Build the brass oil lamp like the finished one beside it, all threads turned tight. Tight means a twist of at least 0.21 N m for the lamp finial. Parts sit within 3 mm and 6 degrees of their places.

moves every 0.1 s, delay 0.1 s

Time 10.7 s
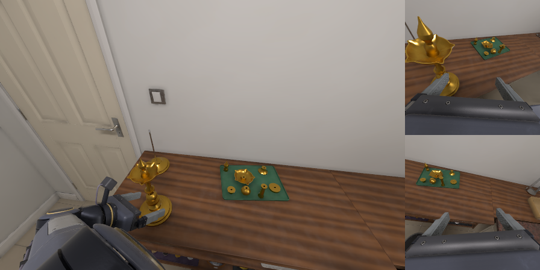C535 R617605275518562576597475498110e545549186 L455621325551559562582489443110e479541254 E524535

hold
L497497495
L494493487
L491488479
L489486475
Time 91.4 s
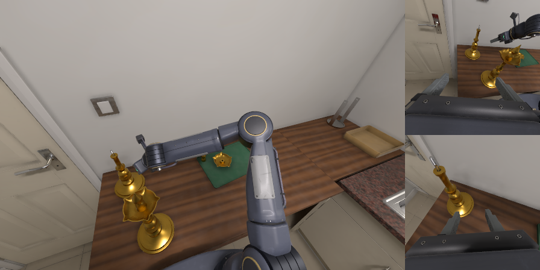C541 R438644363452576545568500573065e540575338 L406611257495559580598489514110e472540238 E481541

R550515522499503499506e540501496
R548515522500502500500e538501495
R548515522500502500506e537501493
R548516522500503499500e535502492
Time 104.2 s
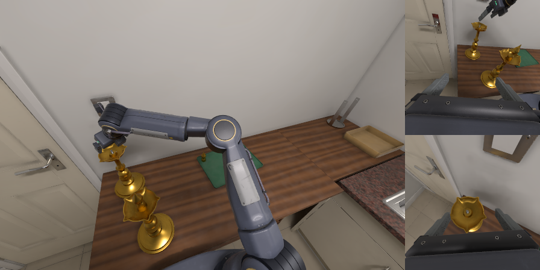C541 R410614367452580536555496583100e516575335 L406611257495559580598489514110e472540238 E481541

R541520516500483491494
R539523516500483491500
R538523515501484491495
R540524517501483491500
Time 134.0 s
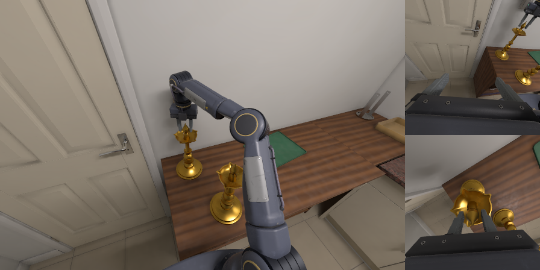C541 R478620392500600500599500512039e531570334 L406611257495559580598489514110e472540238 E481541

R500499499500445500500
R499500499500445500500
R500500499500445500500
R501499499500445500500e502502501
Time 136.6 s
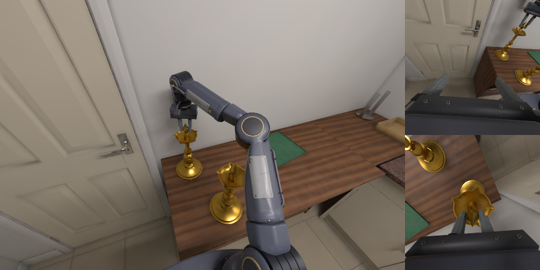C541 R478620392500600500401500510029e534577339 L406611257495559580598489514110e472540238 E481541

R501499499500555500500
R501499499500554500500
R501499499500555500500
R501499499500556499500
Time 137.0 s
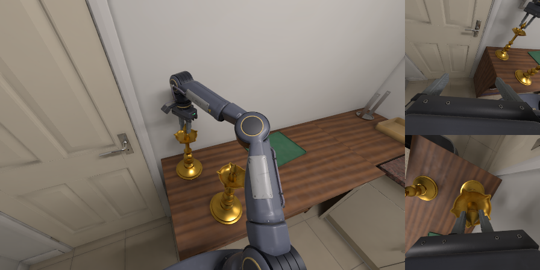C542 R478620392500600500430500572029e534576338 L406611257495559580598489514110e472540238 E481541

R501499499500555499500
R501499498500555500500e496493495
R501499498500556500500
R501499498500556500500
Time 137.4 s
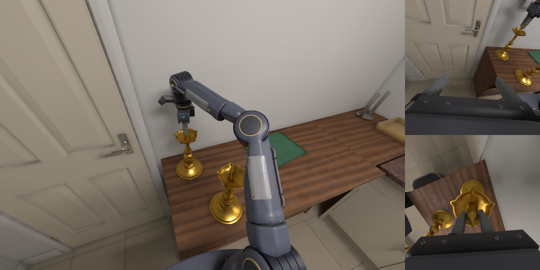C542 R478620392500600500516500599029e533572336 L406611257495559580598489514110e472540238 E481541

R501499498500554500500
R501499498500554500500
R501499497500555500500
R501499497499556500500
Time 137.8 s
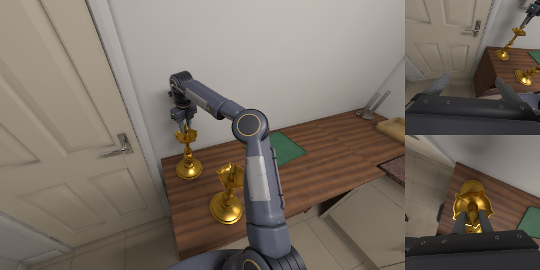C542 R478620392500600501583500556029e532570335 L406611256495559580598489514110e472540238 E481541

R501499497499555500500
R501499497499555500500
R500499497500556500500
R500499497500556500500
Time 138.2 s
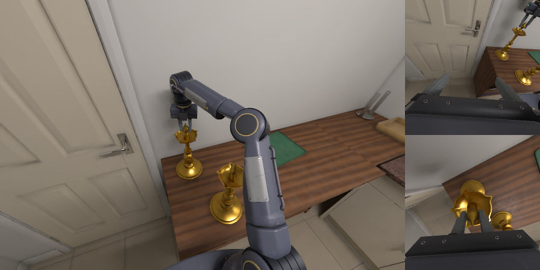C542 R478620392500600500599500488029e531569334 L406611256495559580598489514110e472540238 E481541

R500499497499554500500
R500499497499554500500
R500499497500554500500
R500499497500555500500e493494495
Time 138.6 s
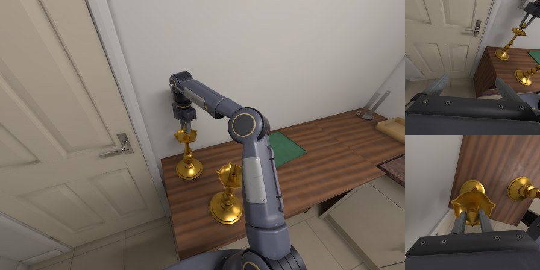C542 R478620392500600500558500419029e529568332 L406611256495559580598489514110e472540238 E481541

R500499498500556500500
R499499498500556500500
R499499498500555500500
R499499498500552500510
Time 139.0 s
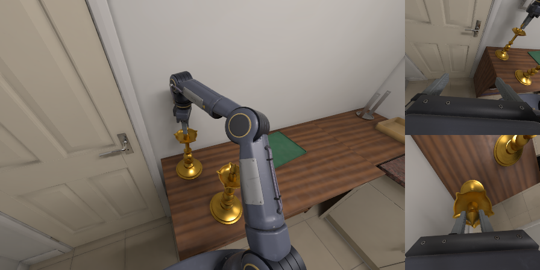C541 R478620392500600500481500402029e527565330 L406611257495559580598489514110e472540238 E481541

R500499498500532500500
R500499498500512500500
R500499499
hold
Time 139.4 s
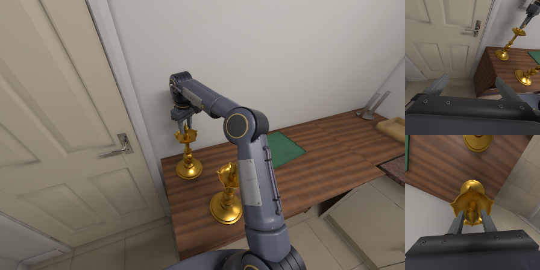C541 R478620391500600500436500423039e526564329 L406611257495559580598489514110e472540238 E481541

hold
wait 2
R501499499500477500500
R501499499500455500500
R501500499500446500500
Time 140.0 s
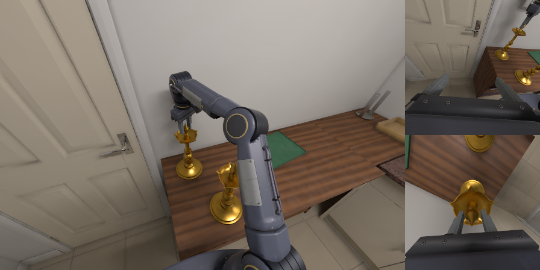C541 R478620392500600500446500416039e526565330 L406611257495559580598489514110e472540238 E481541

R500499499500445500500
R500499499500446500500
R500499499500445500500
R501500499500446500500
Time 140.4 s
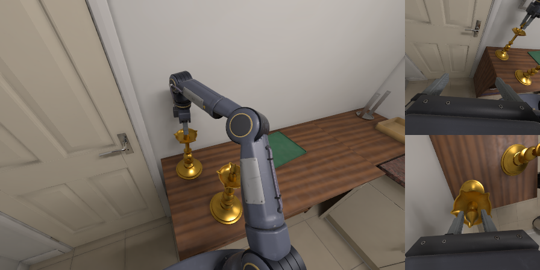C541 R478620392500600500524500403039e528567332 L406611257495559580598489514110e472540238 E481541

R501500499500445500500
R500499499500445500500
R500499499500446500500e502502502
R500499499500445501500
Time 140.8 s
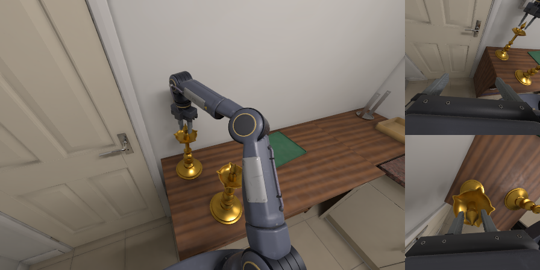C541 R478620392501600500591499460039e530569334 L406611257495559580598489514110e472540238 E481541

R500499499500445501500
R501500499500446500500
R501499499500446500500
R500499499500446500500
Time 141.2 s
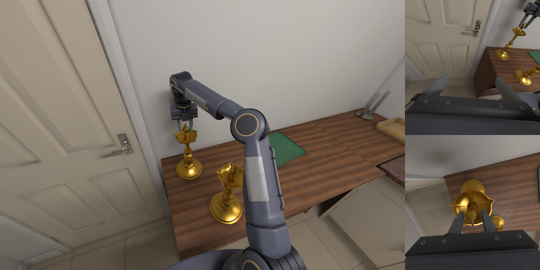C541 R478620392500600500592500539039e531571335 L406611257495559580598489514110e472540238 E481541

R500499499501445500500
R501500499500446500500
R501499499500446500500
R500499499500446500500
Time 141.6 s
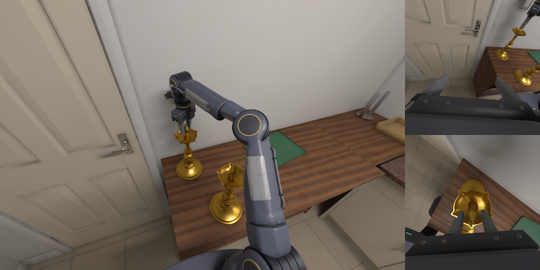C541 R478620392500600500535500594039e533573337 L406611257495559580598489514110e472540238 E481541

R500499498500446500500
R500500499500445500500
R500500499500446500500
R500499499500445500500
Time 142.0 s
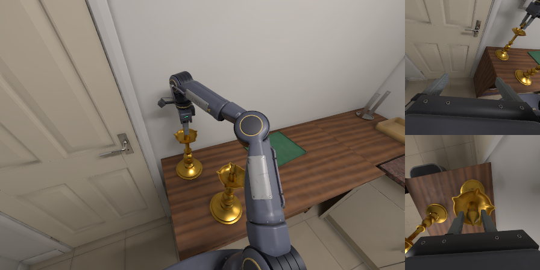C541 R478620392500600500456500590039e534575338 L406611257495559580598489514110e472540238 E481541

R501499498500445500500
R501499499500445500500
R500499499500450500500
R500499499500469500500
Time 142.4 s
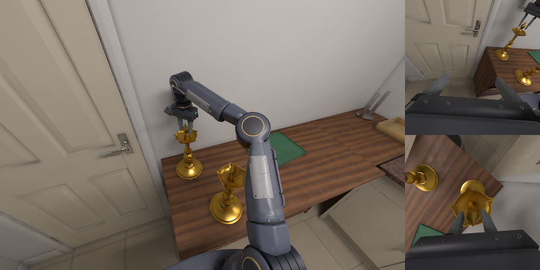C541 R478620392500600500405500530039e534577339 L406611257495559580598489514110e472540238 E481541

hold
hold
R500499499500500500461
hold
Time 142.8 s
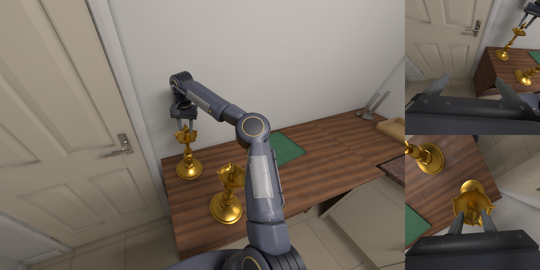C541 R478620392500600500401500512039e534578340 L406611257495559580598489514110e472540238 E481541

hold
hold
hold
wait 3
R501500499500523500500
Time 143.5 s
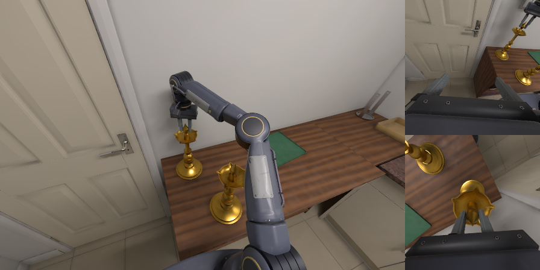C541 R478620392500600500401500512029e534578340 L406611257495559580598489514110e472540238 E481541

R500500499500545500500e498494496
R501500499500554500500
R501500499500554500500
R501500498500556500500
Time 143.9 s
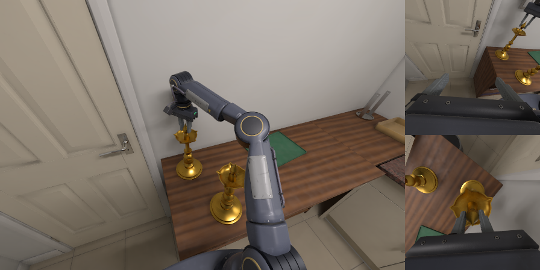C541 R478620392500600500426500567029e534575338 L406611257495559580598489514110e472540238 E481541

R501500498500556500500
R501500498500555500500
R501500498500554500500
R501500498500554500500
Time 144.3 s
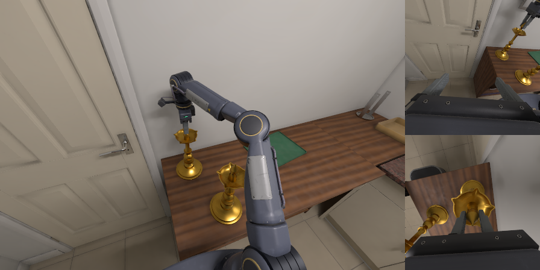C542 R478620392500600500499500600029e533573337 L406611257495559580598489514110e472540238 E481541

R501500498500555500500
R501500498500556500500
R501500498499554500500
R501500498499555500500
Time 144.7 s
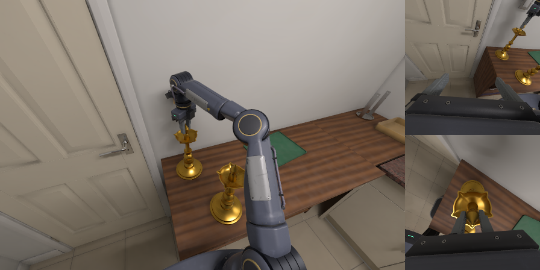C542 R478620392500600501572500570029e532571335 L406611257495559580598489514110e472540238 E481541

R501500498499555500500
R501500497499555500500
R500500497500555500500
R500500497500553500500
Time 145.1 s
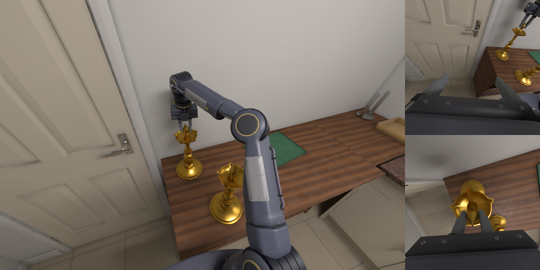C542 R478620392500600500600500505029e531570334 L406611257495559580598489514110e472540238 E481541

R500500497500554500500e494495495
R500500497499555500500
R500500498500555501500
R500500498500554500500
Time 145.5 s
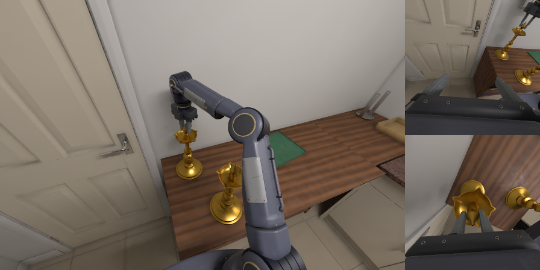C542 R478620392500600500573500431029e529568332 L406611257495559580598489514110e472540238 E481541

R500500498500555500500
R500500498500555500500
R500500498500556500500
R500500498500556500500
